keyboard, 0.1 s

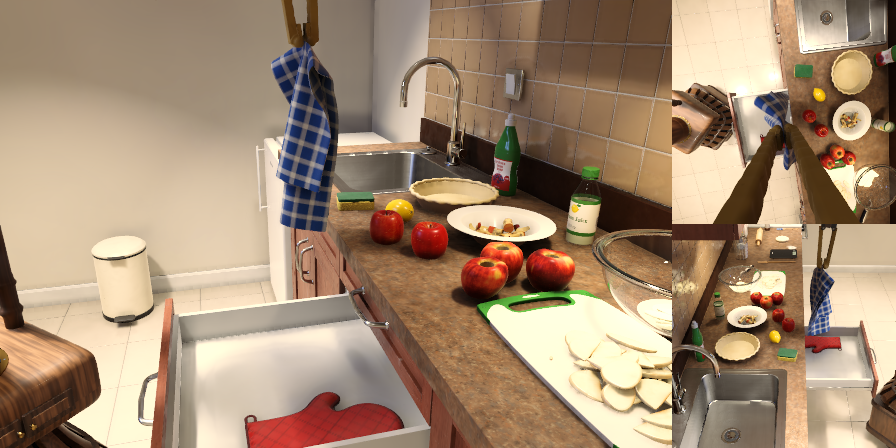R -65 9 1094, 8 100 2, 97 -8 24, 2. Camera 732, 0 35 94, 100 0 0

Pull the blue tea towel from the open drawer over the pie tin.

> x2
